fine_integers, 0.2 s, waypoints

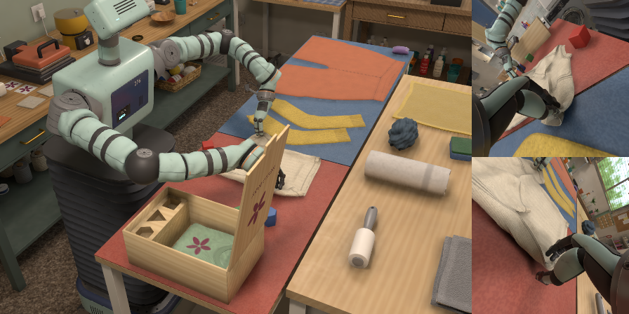R 598 15 26, 17 -3 -98, 18 98 0, 34, tips 12 16 105, 18 63 106, 4 62 105. L 427 275 29, 2 -6 -100, -26 96 -6, 0, tips 10 -35 104, 18 -39 104, 3 -39 106. Base. Camera 1076 -1083 1004, -39 71 -58, 89 46 -3
59805,1493,2552,2658,29532,-248,3400,1241,1609,10459,1784,6300,10577,354,6237,10543,42683,27471,2870,-4094,31063,-1008,0,961,-3504,10390,1846,-3861,10431,281,-3924,10554,0,0,0

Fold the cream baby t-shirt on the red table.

59808,1487,2320,2643,29511,-272,3420,1256,1584,10460,1781,6307,10575,358,6244,10539,42687,27448,2869,-4097,31065,-1000,0,1808,-6892,8355,1345,-1654,9089,477,-2718,9774,-7,25,12
